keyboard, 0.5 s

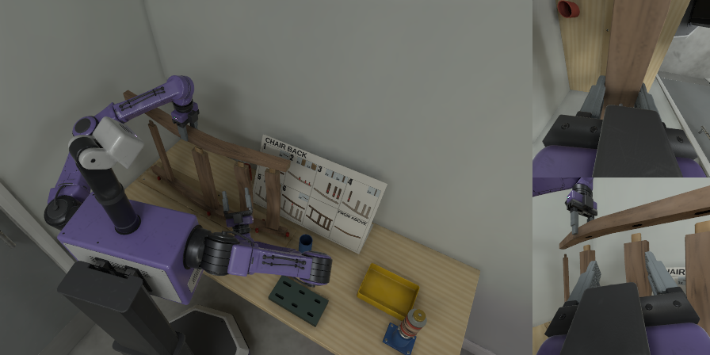R -144 1030 819, -14 -56 82, 99 -13 8, 74. L -321 901 1013, -5 100 2, -53 -1 -85, 48. Base. Camera 1381, -2 76 65, 100 3 0

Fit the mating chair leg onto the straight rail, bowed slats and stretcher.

R> d4 f4 w7 e6 l9 L> x10
